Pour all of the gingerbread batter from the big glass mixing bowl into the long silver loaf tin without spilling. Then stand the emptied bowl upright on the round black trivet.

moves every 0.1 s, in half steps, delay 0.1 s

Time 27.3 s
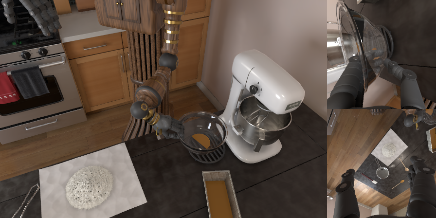C544 R403570408500600500593500462126t500425645i523574647m500574647r477574647e402542488 L515711422576565495435576504000t500512644i523493646m500495646r477494645e502666504

L504504500499500497500
L511512496498502499500
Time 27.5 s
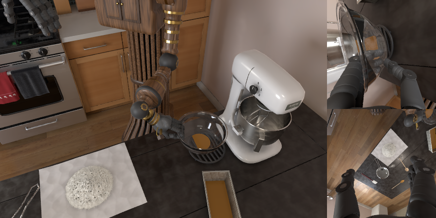C544 R403570408500600500593500462126t500425645i523574647m500574647r477574647e402542488 L515712422576565495435576504000t500512644i523493646m500495646r477494645e502666505

L516518498500502500500
L520518500500502500500m500507497
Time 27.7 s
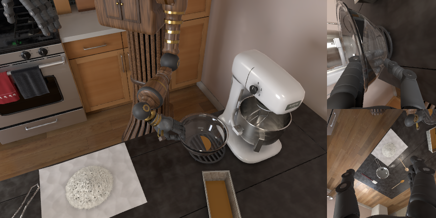C544 R403570408500600500593500462126t500425645i523574647m500574647r477574647e402542488 L516714422575566495434575504000t500512644i523493646m500495646r477494645e504666504

L521516503
L517512505
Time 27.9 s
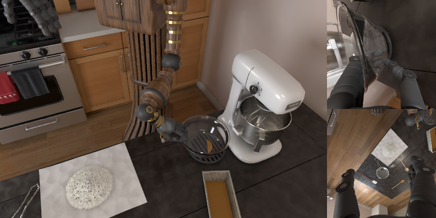C544 R403570408500600500593500462126t500425645i523574647m500574647r477574647e402542488 L519717421573568494432573505000t500512644i523493646m500495646r477494645e506666504

L510510507
L507508505
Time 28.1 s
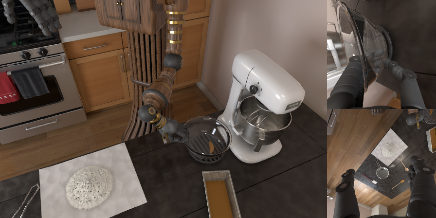C544 R403570408500600500593500462126t500425645i523574647m500574647r477574647e402542488 L520719422573568494432573505000t500512644i523493646m500495646r477494645e508666505

L503502503
L501498503500502496500
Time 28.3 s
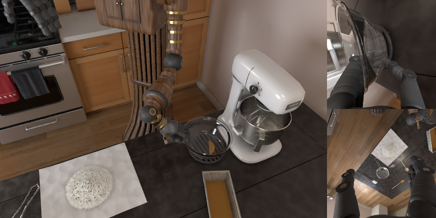C544 R403570408500600500593500462126t500425645i523574647m500574647r477574647e402542488 L521720422573568494433574505000t500512644i523493646m500495646r477494645e509666505

hold
L499496502
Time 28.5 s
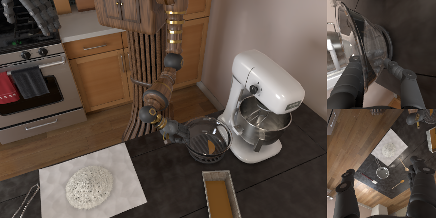C544 R403570408500600500593500462126t500425645i523574647m500574647r477574647e402542488 L521720422574567494433574505000t500512644i523493646m500495646r477494645e509666505

L499500502499500502500t500481491i500514493m500505498r500516491
Lt500493498i500505498m500502500r500506498
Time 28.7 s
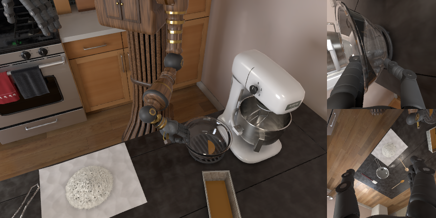C544 R403570408500600500593500462126t500425645i523574647m500574647r477574647e402542488 L522720422574567494433574505000t500512644i523493646m500495646r477494645e509666505

Lt500501500i500499500m500499500r500499500
Lt500502500i500498500m500498500r500498500
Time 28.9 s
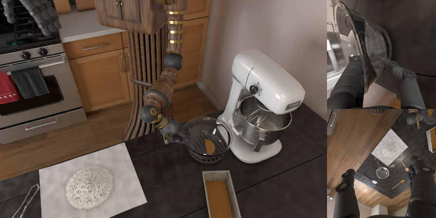C544 R403570408500600500593500462126t500425645i523574647m500574647r477574647e402542488 L522721422572569493432573505000t500512644i523493646m500495646r477493645e509666505

Lt500503499i500497499m500497499r500497499
Lt500503500i500496500m500495500r500496500
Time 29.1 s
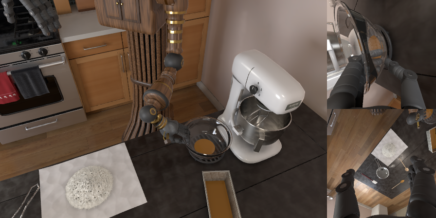C544 R403570408500600500593500462126t500425645i523574647m500574647r477574647e402542488 L521720422573568493432573505004t500515645i523491646m500494646r477492645e509666505

Lt500508500i500490500m500488500r500490501
Lt500510501m500488501
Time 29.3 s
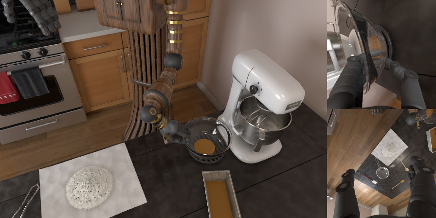C544 R403570408500600500593500462126t500425645i523574647m500574647r477574647e402542488 L521720422573568493432573505008t500517644i523489646m500491646r477490645e509666505

Lt500506501r500492501
Lt500501500i500496500
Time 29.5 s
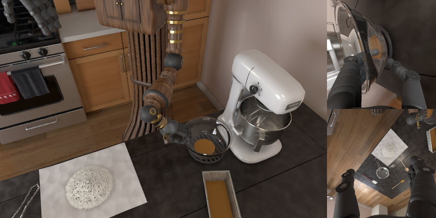C544 R403570408500600500593500462126t500425645i523574647m500574647r477574647e402542488 L521720422573568493432573505021t500522645i523483646m500483646r477484646e509666505

L499496502t500502500i500494500m500494500r500494500
L494484504500504500500t500508500i500489500m500489500r500489500
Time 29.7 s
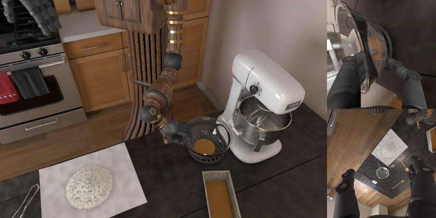C544 R403570408500600500593500462126t500425645i523574647m500574647r477574647e402542488 L521720422573568493432573505025t500523645i523481646m500481646r477481646e509666505

L488470508500506500500t500503500i500495500m500495500r500495500
L484460511500508500500t500509500i500490500m500490500r500490500
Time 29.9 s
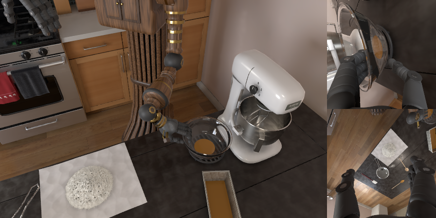C544 R403570408500600500593500462126t500425645i523574647m500574647r477574647e402542488 L521719423573568493432573506030t500525645i523477646m500477646r477478646e509667506

L484452512500510500500t500504500i500497500m500497500r500496500
L478442514500512500500t500508500i500493500m500493500r500492500
